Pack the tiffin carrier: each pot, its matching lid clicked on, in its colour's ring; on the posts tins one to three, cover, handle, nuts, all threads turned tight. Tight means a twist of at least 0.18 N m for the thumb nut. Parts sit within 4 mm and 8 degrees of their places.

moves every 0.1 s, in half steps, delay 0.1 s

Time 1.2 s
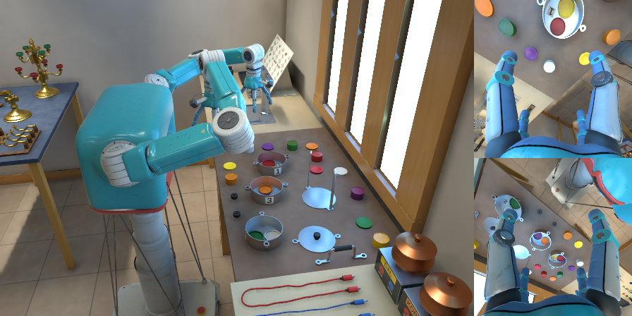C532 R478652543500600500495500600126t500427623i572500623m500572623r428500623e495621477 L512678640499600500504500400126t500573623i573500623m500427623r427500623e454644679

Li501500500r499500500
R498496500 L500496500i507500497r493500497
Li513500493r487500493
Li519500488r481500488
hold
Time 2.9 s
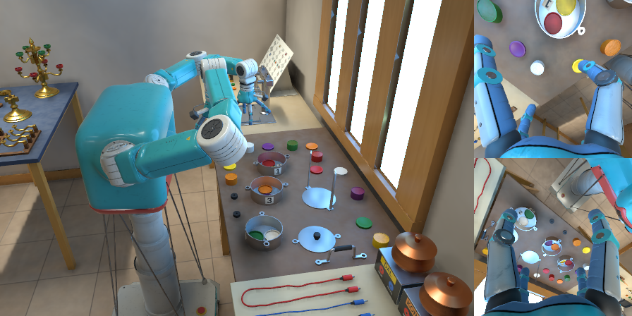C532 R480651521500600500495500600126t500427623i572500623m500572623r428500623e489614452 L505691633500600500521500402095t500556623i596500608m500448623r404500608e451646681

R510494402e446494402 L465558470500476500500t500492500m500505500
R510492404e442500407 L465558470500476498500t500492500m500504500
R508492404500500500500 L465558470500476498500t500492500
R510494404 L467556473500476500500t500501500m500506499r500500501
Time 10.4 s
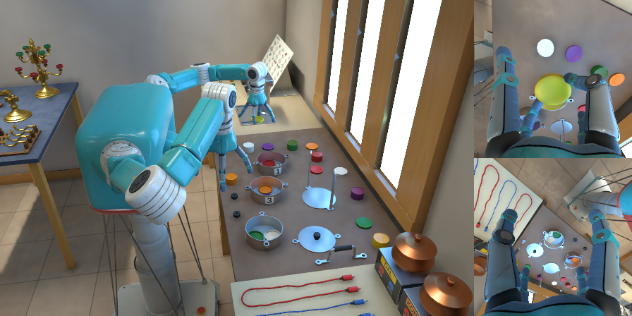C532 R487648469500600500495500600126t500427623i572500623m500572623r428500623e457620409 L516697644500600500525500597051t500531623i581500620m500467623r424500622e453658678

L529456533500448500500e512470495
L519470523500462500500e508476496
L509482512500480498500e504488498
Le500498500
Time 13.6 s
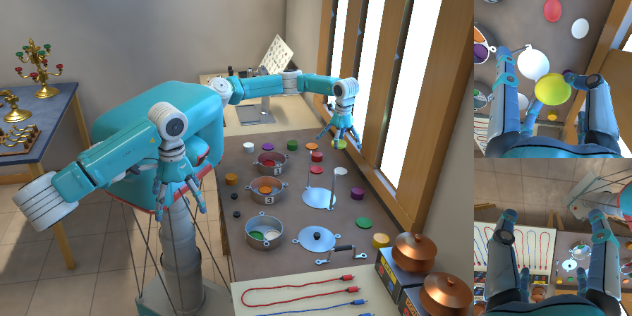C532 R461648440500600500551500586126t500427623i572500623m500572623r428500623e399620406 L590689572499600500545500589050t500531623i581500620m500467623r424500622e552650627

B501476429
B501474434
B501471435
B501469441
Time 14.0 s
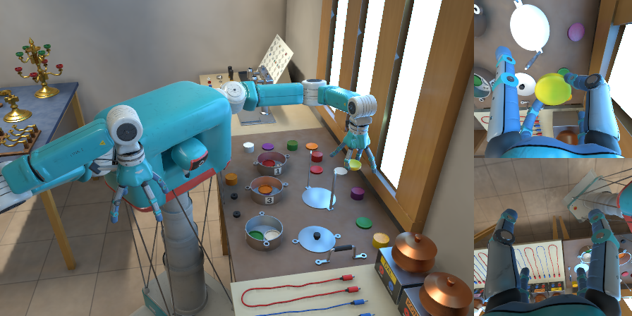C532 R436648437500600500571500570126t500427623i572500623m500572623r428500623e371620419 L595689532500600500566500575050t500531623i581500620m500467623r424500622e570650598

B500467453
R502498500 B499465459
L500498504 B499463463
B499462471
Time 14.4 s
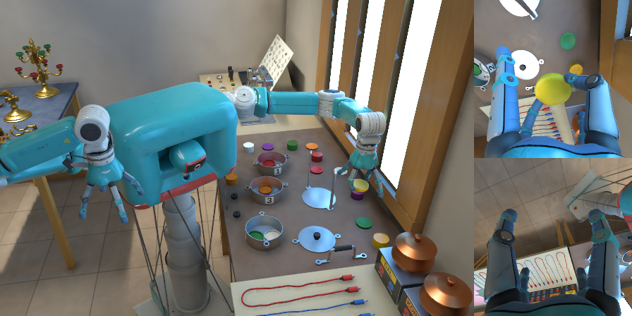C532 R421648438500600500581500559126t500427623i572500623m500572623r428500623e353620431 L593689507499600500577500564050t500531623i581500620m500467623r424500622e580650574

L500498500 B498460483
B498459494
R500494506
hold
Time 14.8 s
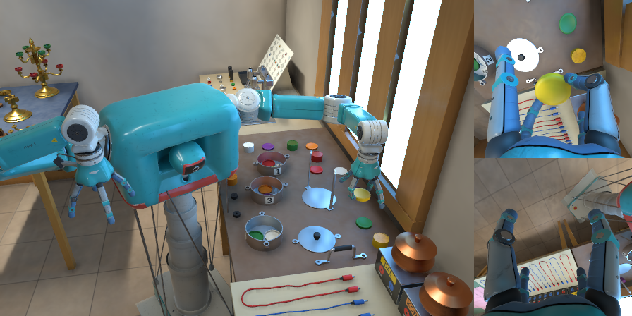C532 R415649439500600500585500552126t500427623i572500623m500572623r428500623e347620436 L591689495499600500582500557050t500531623i581500620m500467623r424500622e582650565

R500498500 L500496502
hold
hold
hold
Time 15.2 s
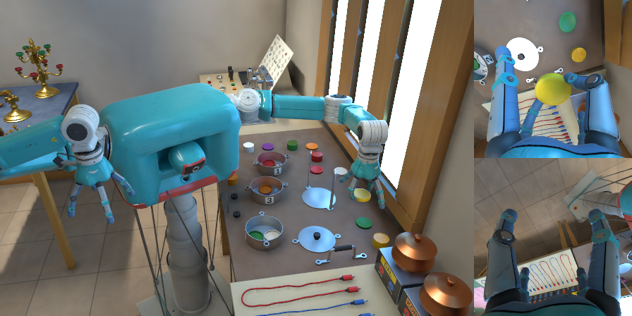C532 R415648439500600500585500552126t500427623i572500623m500572623r428500623e347620436 L591689495499600500582500557050t500531623i581500620m500467623r424500622e583650565

hold
hold
L512520499500492500500 B500500500
L524544497500484500500
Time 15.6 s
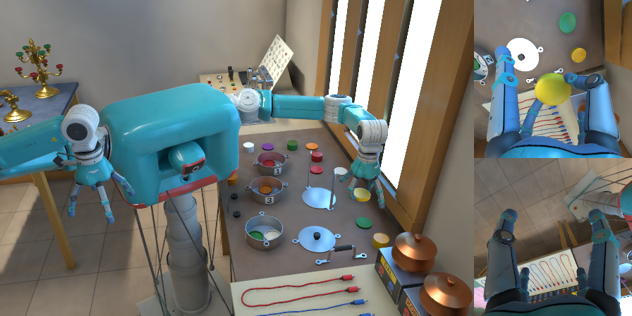C532 R415648439500600500585500552126t500427623i572500623m500572623r428500623e347620436 L591689495500600500582500557050t500531623i581500620m500467623r424500622e583650566

L538568496500476500500
R494498504500502500500 L541578488500472498500
R490496508 L540582490498470498500
L544586494498468500500
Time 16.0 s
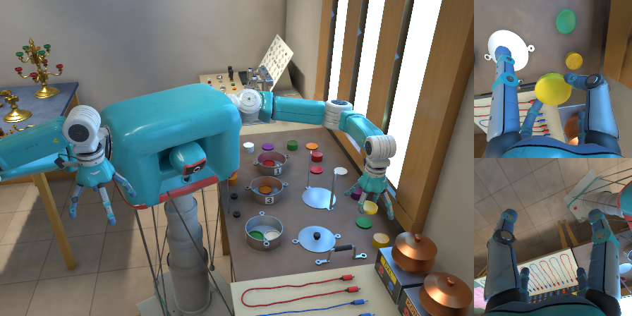C532 R415649438499600500586500552126t500427623i572500623m500572623r428500623e347620436 L599703493500600501571500570050t500531623i581500620m500467623r424500622e582656564

R504498500500498500500 L548588498500468500500
L544580498500470498500
L534562500498476498500
R498496502 L524544501498482500500
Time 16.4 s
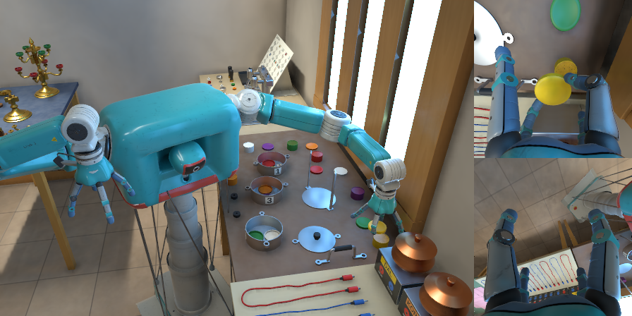C532 R415649439500600500586500552126t500427623i572500623m500572623r428500623e347620436 L608722492500600500553500585050t500531623i581500620m500467623r424500622e580664559

R500496500 L514522503
hold
L500496502500500498500
hold
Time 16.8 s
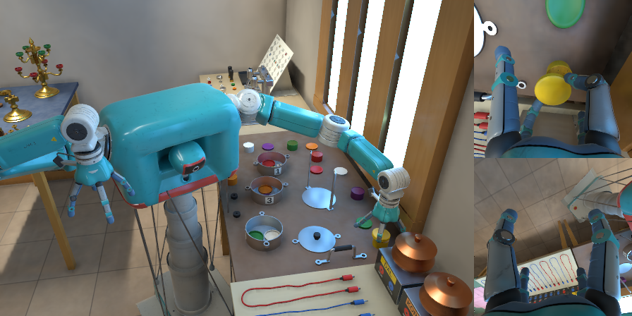C532 R415648439500600500586500552126t500427623i572500623m500572623r428500623e347620436 L612728492500600500546500589050t500531623i581500620m500467623r424500622e579667557

R500498502
L500500502
L508506510500502500500
L513514519
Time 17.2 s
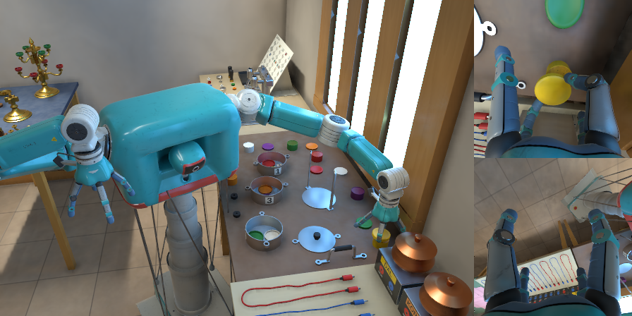C532 R415648439500600500586500552126t500427623i572500623m500572623r428500623e347620436 L612729492500600500546500589050t500531623i581500620m500467623r424500622e579667557

L509520516500502500500
L502520508
L500516500
L500512500t500489497i502500499m500516495
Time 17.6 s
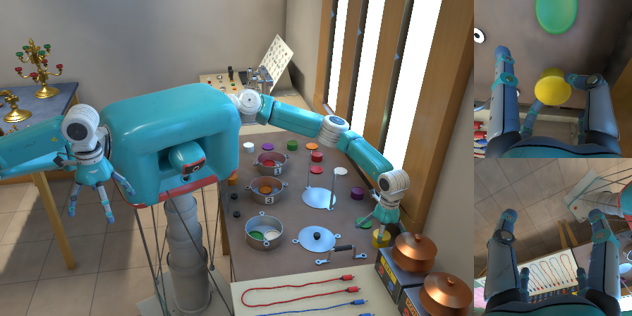C532 R415648439500600500586500552126t500427623i572500623m500572623r428500623e347620436 L614733495500600500547500588050t500531623i581500620m500467623r424500622e579669558

Lt500496499i501500500m500506499
Lt500501500m500499500
Lt500502500m500498500
Lt500503500i499500500m500497500
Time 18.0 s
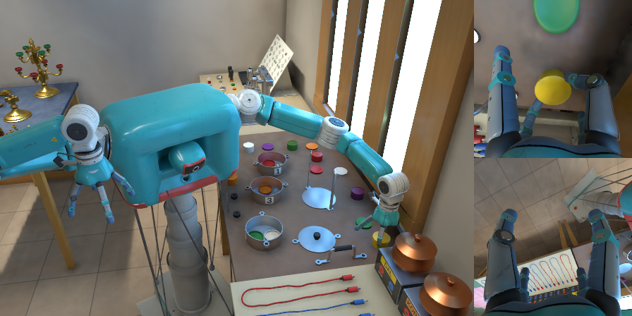C532 R415648439500600500586500552126t500427623i572500623m500572623r428500623e347620436 L614735495500600500547500588053t500532623i582500620m500466623r424500622e579669558

Lt500504500i499500501m500496500
Lt500506500i507500495m500495500r490500495
Li511500493r486500492
Li511500492r487500492
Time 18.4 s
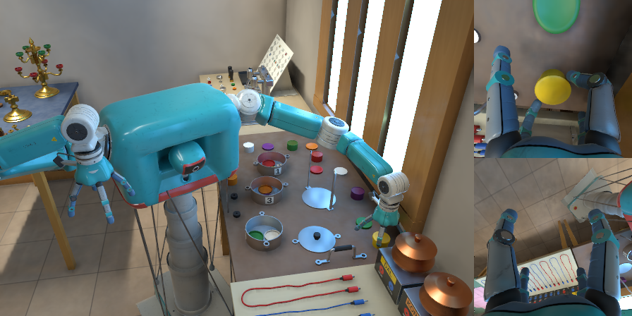C532 R415648439500600500586500552126t500427623i572500623m500572623r428500623e347620436 L614735495500600500547500588061t500537623i582500619m500462623r422500621e579669558

Li509500493r490500493
Li506500495r492500494
Lr494500495
Li502500498
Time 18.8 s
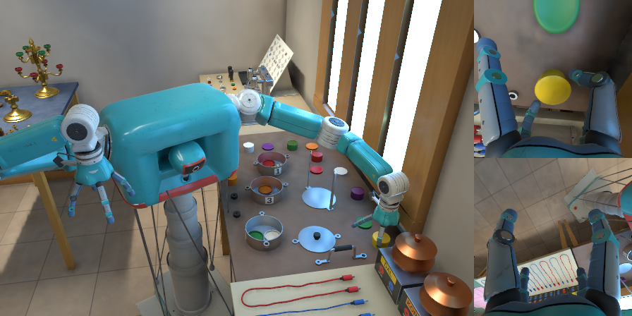C532 R415648439500600500586500552126t500427623i572500623m500572623r428500623e347620436 L614735495500600500547500588066t500540623i594500611m500460623r407500612e579669558

hold
Li501500499r498500498
Lr497500497
hold
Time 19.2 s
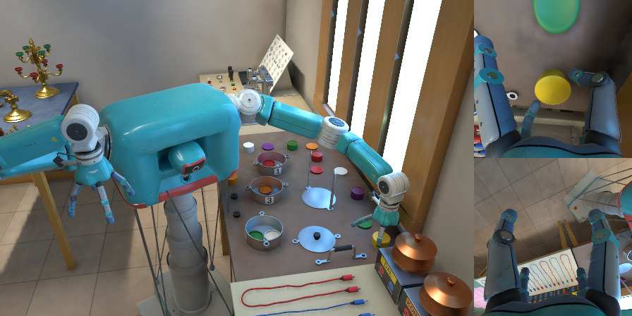C532 R415648439500600500586500552126t500427623i572500623m500572623r428500623e347620436 L614735495500600500547500588066t500540623i595500609m500460623r406500611e579669558

L498494500
L494480494
L491466484
L483474467
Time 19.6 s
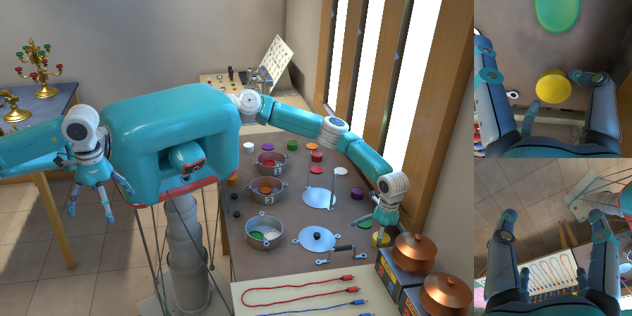C532 R415648439500600500586500552126t500427623i572500623m500572623r428500623e347620436 L613733494500600500547500588066t500540623i596500609m500460623r406500610e579669557

L476494457
L481514467
L491522486
L496526498
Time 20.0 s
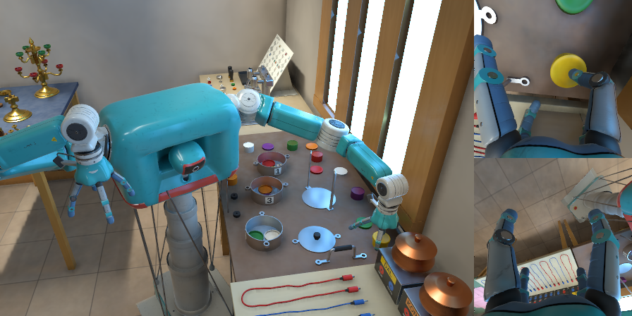C532 R415648439500600500586500552126t500427623i572500623m500572623r428500623e347620436 L610732487500600500547500588066t500540623i596500609m500460623r406500610e577669551

L498528500
L498528500
L500522502t500501501m500499500
L500500504
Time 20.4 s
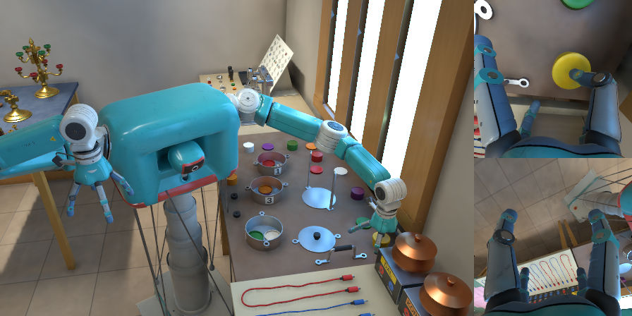C532 R414648439500600500586500552126t500427623i572500623m500572623r428500623e347620436 L609733486502600501547498588067t500540622i596500609m500460623r406500610e576670549

L502480506494500502500t500501502
L509474516490500494500m500499500
L513478525489500483500
L515490529487500479500
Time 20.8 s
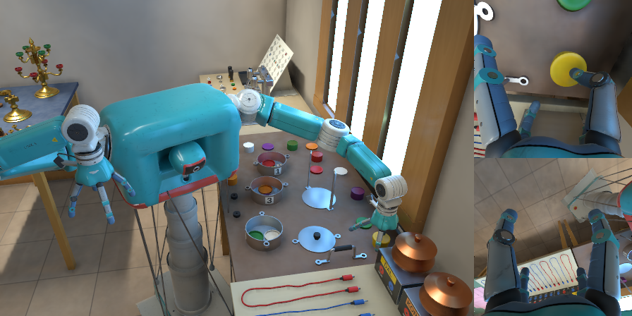C532 R415649439499600500586500552126t500427623i572500623m500572623r428500623e347620436 L610732487502600500547499588069t500541623i596500609m500460623r406500610e578668554

L517496529487500481500t500500499
L515498525491500484500
L511498521493500486500
L507498512494502490500
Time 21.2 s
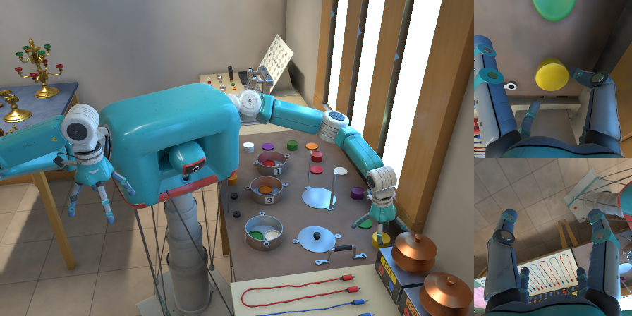C532 R415648439500600500586500552126t500427623i572500623m500572623r428500623e347620436 L614730493518598491547500588069t500541623i596500609m500459623r406500610e580667566

hold
L500496502500500500500
hold
L498498500
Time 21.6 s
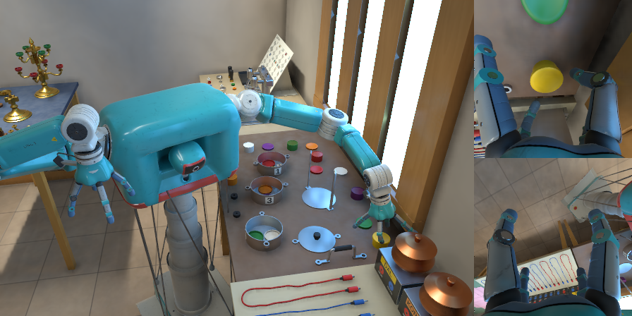C532 R415648439500600500586500552126t500427623i572500623m500572623r428500623e347620436 L615730495522597488548500588069t500542623i596500609m500459623r406500610e581667569

L498510500
L496522500t500496500m500504500r498500498
L496524502t500495500m500505500
L498520502t500495500m500505500
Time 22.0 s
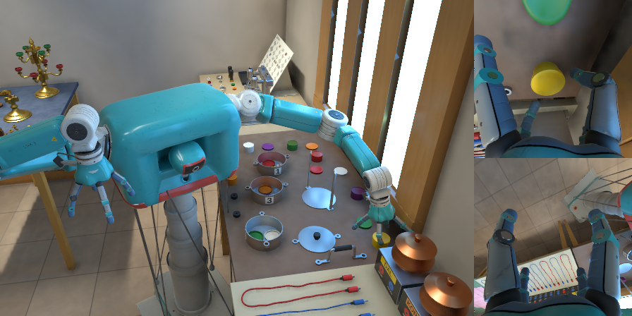C532 R415648439500600500586500552126t500427623i572500623m500572623r428500623e347620436 L615733494522597488547500588068t500541623i596500609m500460623r406500610e580668568

L500510502t500495500m500505500
Lt500495500m500505500
Lt500495500m500505500
Lt500495500m500505500
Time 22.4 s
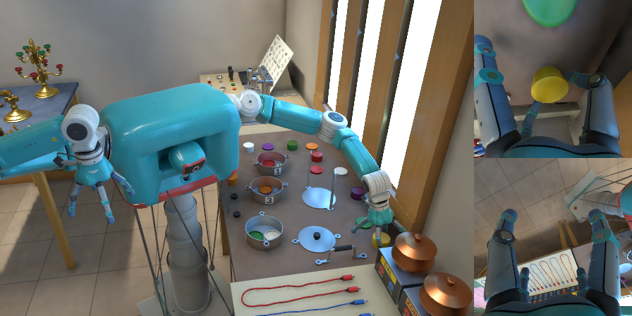C532 R415648439500600500586500552126t500427623i572500623m500572623r428500623e347620436 L615736495522597488547500588056t500534623i596500609m500465623r406500611e580670568

Lt500498499m500503499
Lt500493498i497500502m500511497r499500499
Lt500488496i495500504m500519493r502500502
Lt500486496i495500504m500521493r505500504
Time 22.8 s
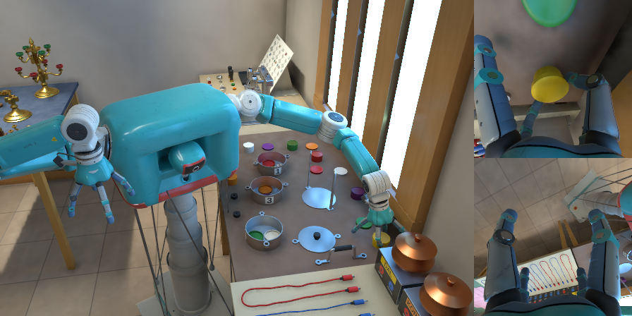C532 R415648439500600500586500552126t500427623i572500623m500572623r428500623e347620436 L615736495522597488547500588053t500533623i596500609m500467623r406500611e580670568

Lt500485495i495500504r505500504
Li495500504r505500504
L498494500i494500504r504500503
L494480500500508500500i494500504r503500502
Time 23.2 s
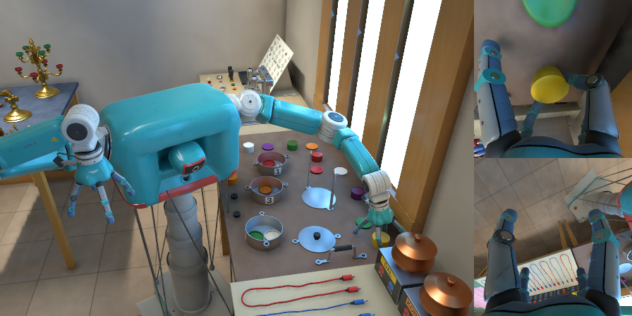C532 R415648439500600500586500552126t500427623i572500623m500572623r428500623e347620436 L615736495522597488547500588049t500531623i590500613m500469622r411500615e580670568

L488464499500518500500i494500504r502500502
L476458501500538500500i494500503
L466458502500558500500i494500503
L464456506500568500500i494500503
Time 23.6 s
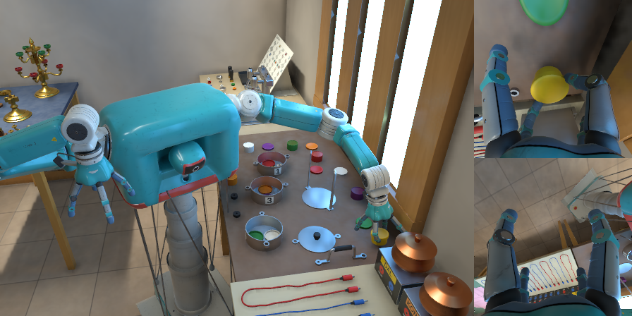C532 R415648439500600500586500552126t500427623i572500623m500572623r428500623e347620436 L612730494520597485561500580049t500531623i583500618m500469623r415500617e581666571

L466452508500570500500
L468452509500570500500i496500502r499500499
L470450509500570500500
L471448511500570500500
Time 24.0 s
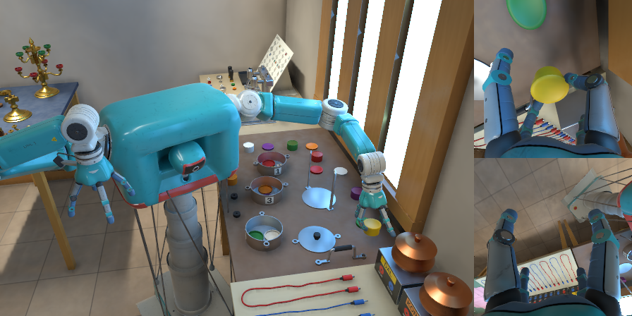C532 R415648439500600500586500552126t500427623i572500623m500572623r428500623e347620436 L604720495510597477592500539049t500531623i577500621m500469623r417500619e582660578

L471446513500570500500
L473446513500570500500
L473446513500570500500
L475444513502570500500
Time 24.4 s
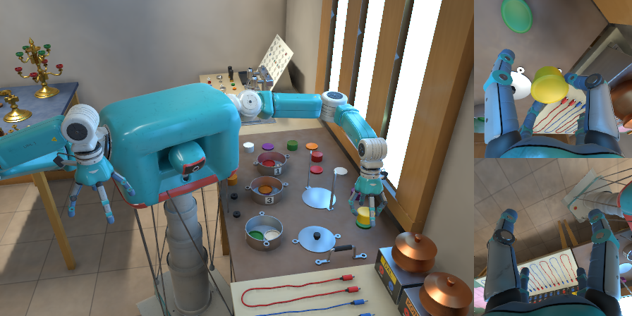C532 R415648439500600500586500552126t500427623i572500623m500572623r428500623e347620436 L598710498497597475599500487049t500531623i576500622m500469623r419500620e582655581

L475446513502570500500
L475444513500572500500
L475444513500572500500
L477446513500570500500
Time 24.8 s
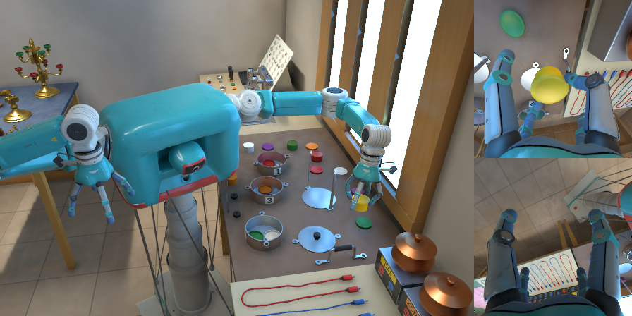C532 R415648439500600500586500552126t500427623i572500623m500572623r428500623e347620436 L593699500486597479583500444049t500531623i576500622m500469623r419500620e582650581

L477448513500570500500
L475450511500570500500
L475450511500570500500
L477454511502570500500
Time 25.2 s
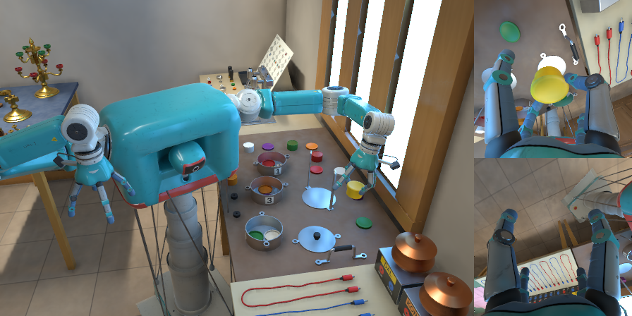C532 R415648439500600500586500552126t500427623i572500623m500572623r428500623e347620436 L588688503478597489542500409049t500531623i576500622m500469623r419500620e583648577

Re500500500 L479458511502570500500e501474478
Re500500500 L479464511500570500500e499458486
L482470509500566500500e496456492
L486486507500552500500e496466492
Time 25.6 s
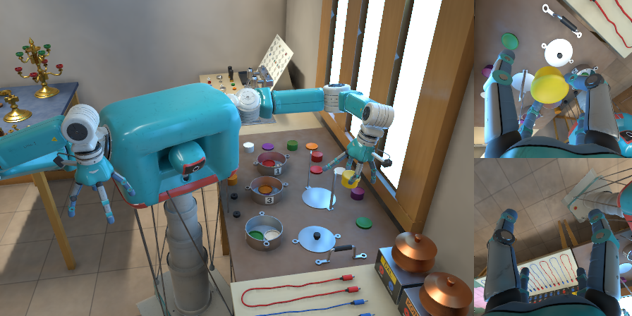C532 R415648439500600500586500552126t500427623i572500623m500572623r428500623e347620436 L582678505476597504484500401049t500531623i576500622m500469623r419500620e583642573

L492498504500538500500e498484492
L496500502500520500500e500496494
L498498502
L500498502500500500500
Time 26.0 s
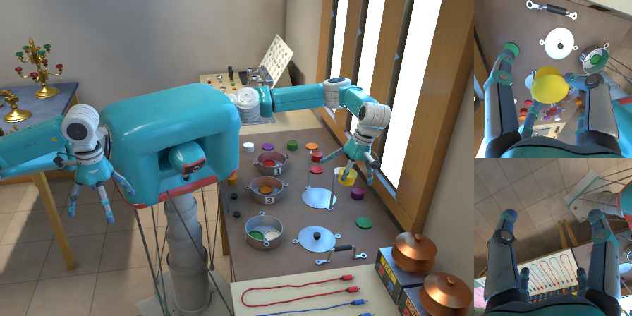C532 R415648439500600500586500552126t500427623i572500623m500572623r428500623e347620436 L581677506478597511456500410049t500531623i576500622m500469623r419500620e582637571

R498498502 L500498502
hold
R500496502 L500496502
B496499502
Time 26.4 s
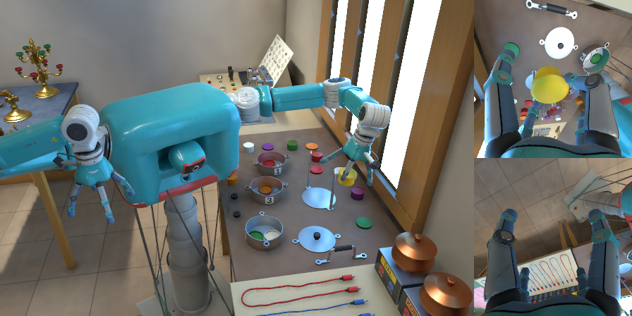C532 R415648439500600500586500552126t500427623i572500623m500572623r428500623e347620436 L581677506478597512455500411049t500531623i576500622m500469623r419500620e582637571

B487499508
B475500512
B464501513
B455501520
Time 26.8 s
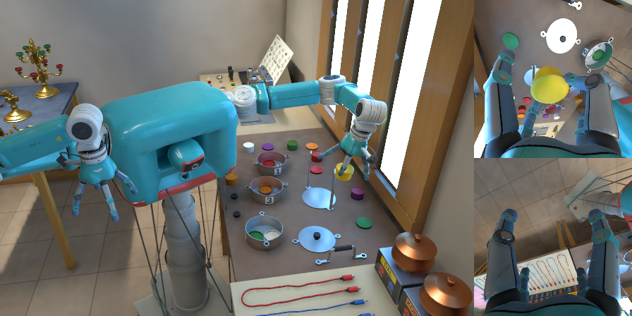C532 R416649442499600500584500555126t500427623i572500623m500572623r428500623e348620437 L579677516477597511459501409049t500531623i576500622m500469623r419500620e578637581

L498496504 B447501530
R500498504 B441502536
B437502542
L498496504 B436502547
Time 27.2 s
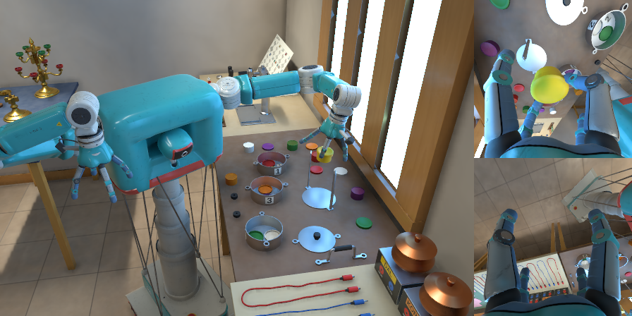C532 R409648459499600500580500560126t500427623i572500623m500572623r428500623e342620450 L567677544477597509465500406049t500531623i576500622m500469623r419500620e562637609

B437503549
R502498498 B441503549
B447503551
B454503550
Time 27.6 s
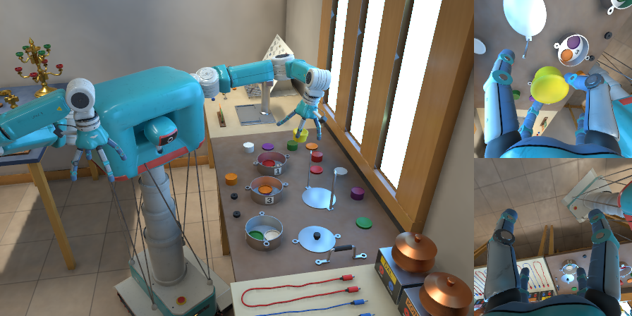C532 R400648480500600500574500567126t500427623i572500623m500572623r428500623e335620463 L550677577476597507473500404049t500531623i576500622m500469623r419500620e540637641

B463503547
B474503544
L502498498 B487503537
hold
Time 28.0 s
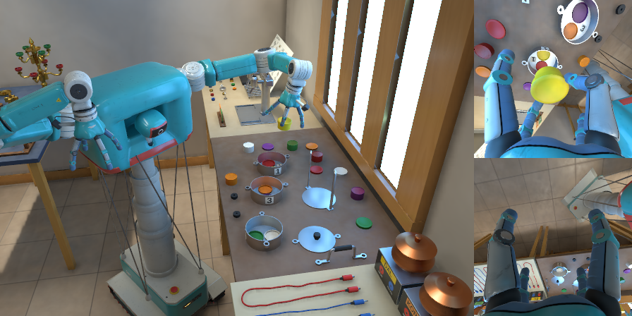C532 R396648491500600500570500572126t500427623i572500623m500572623r428500623e332620471 L539677599476597505480500402049t500531623i575500622m500469623r419500620e524637662

L502498496
R496500498 L498498494
hold
hold
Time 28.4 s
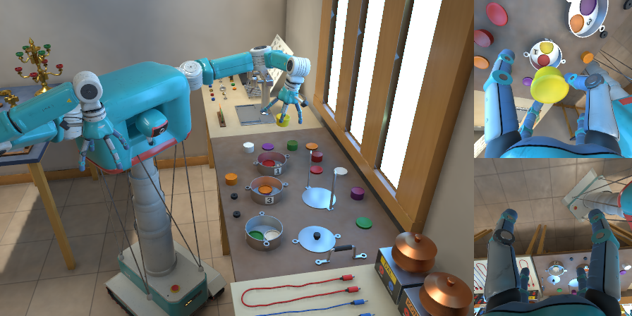C532 R400649491499600500566500575126t500427623i572500623m500572623r428500623e337620469 L539677605475597504484500401049t500531623i575500622m500469623r419500620e521637668

hold
hold
hold
hold
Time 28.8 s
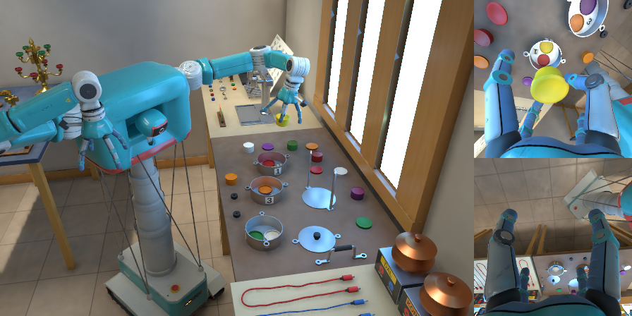C532 R400649491500600500566500575126t500427623i572500623m500572623r428500623e336620469 L538677605475597504484500401049t500531623i575500622m500469623r419500620e521637668

B500500500
hold
hold
hold
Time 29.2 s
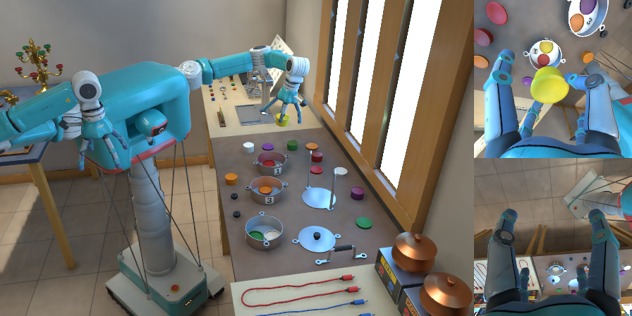C532 R400649492500600500566500575126t500427623i572500623m500572623r428500623e336620469 L538677605475597504484500401049t500531623i575500622m500469623r419500620e521637668

L496522500500518500500
L490550500500536500500
L486574499500552500500
L486588499500562500500
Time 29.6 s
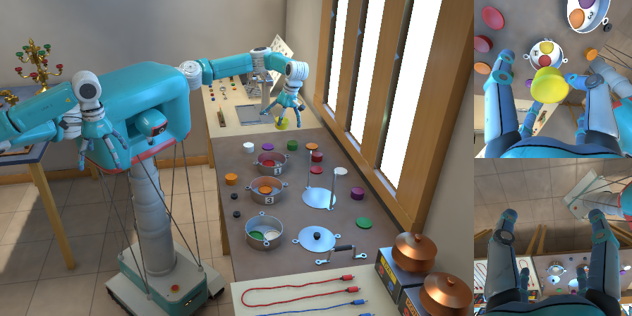C532 R400649492500600500566500575126t500427623i572500623m500572623r428500623e336620469 L537683605476597508471500404049t500531623i575500622m500469623r419500620e521640667

L484594501500566500500
L484592499500566500500
L484592499500566500500
L484588499498564500500
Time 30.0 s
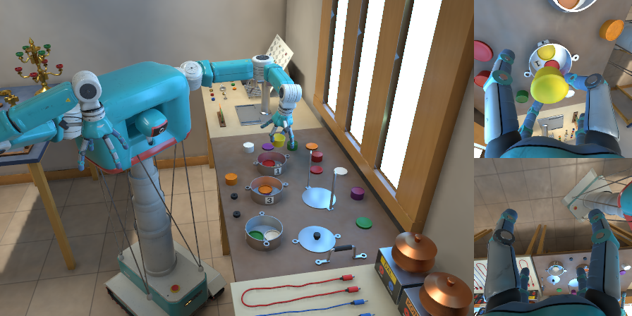C532 R400649492500600500566500575126t500427623i572500623m500572623r428500623e336620469 L534703605482597518430500429049t500531623i575500622m500469623r419500620e522649665

L488572501498552500500
L490550502500536500500
L494524502500520500500
L498504500
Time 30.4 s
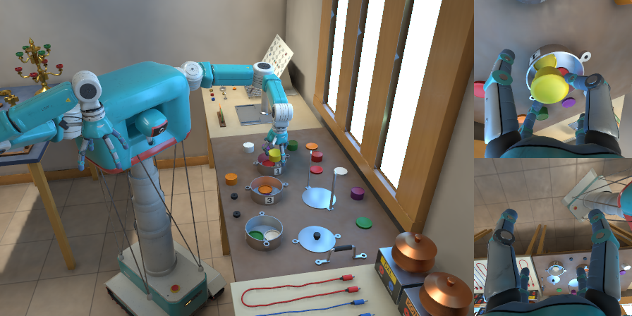C532 R400648492500600500566500575126t500427623i572500623m500572623r428500623e336620469 L532720605490597523408499461049t500531623i575500622m500469623r419500620e522656663

hold
hold
hold
hold
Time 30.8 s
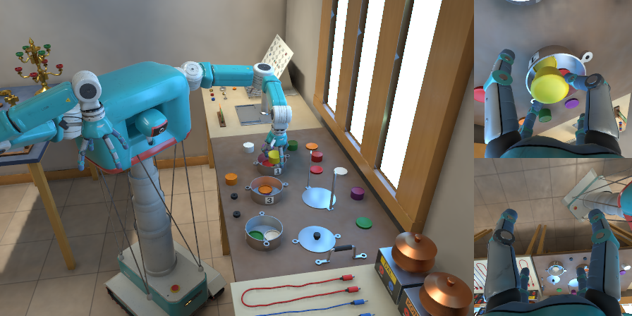C532 R400648492500600500566500575126t500427623i572500623m500572623r428500623e336620469 L532721605490597523407499464049t500531623i575500622m500469623r419500620e522656663

L500510504496498498500
L502524506494498496500
L502536504496498498500
L500538502
